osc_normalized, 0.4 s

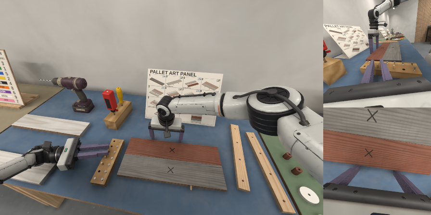R 562 -25 15, 14 -3 -99, 13 99 -1, 128. L 482 254 49, 21 -97 -14, -98 -21 0, 22. Base. Head 0 40. Camera 155 0 576, 77 0 -64, 0 -100 0

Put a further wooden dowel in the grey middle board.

[0.000, 0.000, 0.000, 0.000, 0.000, 0.000, -1.00, 0.000, -0.005, -0.033, -0.002, 0.000, 0.006, 1.00, 0.000, 0.000, 0.000, 0.000, 0.000]
